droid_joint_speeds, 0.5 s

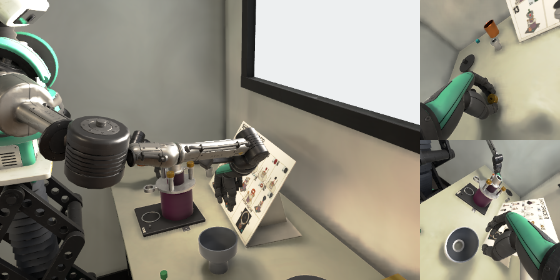R joints 63 57 -72 74 114 -72 -83, 483 -289 195, 0 0 -100, 1 100 0, 30, tips 14 24 124, 24 69 125, 6 69 126, -10 40 66, -22 39 59. L joints 5 38 -31 96 3 -56 60, 447 271 15, 0 -1 -100, -95 -33 0, 21, tips 15 -27 124, 24 -62 126, 7 -63 125, -10 -40 66, -21 -39 59. Torso joints 370. Base. Camera 172 -972 651, 34 87 -35, 93 -37 -2

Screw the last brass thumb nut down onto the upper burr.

[0.00, 0.00, 0.00, 0.00, 0.00, 0.00, 0.00, 0.69, 0.000, 0.000, 0.000, 0.000, 0.000, 0.000, 0.000, 0.000, 0.000, 0.000, 0.000, 0.000, 0.000, 0.000, 0.000, 0.00, 0.00, 0.00, 0.00, 0.00, 0.00, 0.00, 0.96, 0.002, -0.016, -0.003, -0.002, 0.000, -0.001, 0.000, 0.010, -0.002, 0.000, 0.000, -0.008, 0.002, 0.000, -0.003, 0.000, 0.000, 0.000, 0.000]
